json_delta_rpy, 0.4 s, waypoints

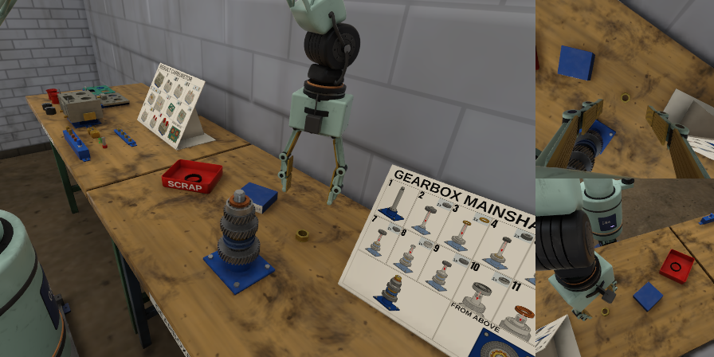R 710 -195 160, -2 1 -100, 43 -90 -1, 104. Camera 168 -640 578, 58 65 -50, 76 -64 5

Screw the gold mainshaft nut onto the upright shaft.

{"arm": {"position": {"x": 0.3, "y": -0.4, "z": -98.0}, "rotation": {"roll": -0.4, "pitch": -1.1, "yaw": 7.2}}}
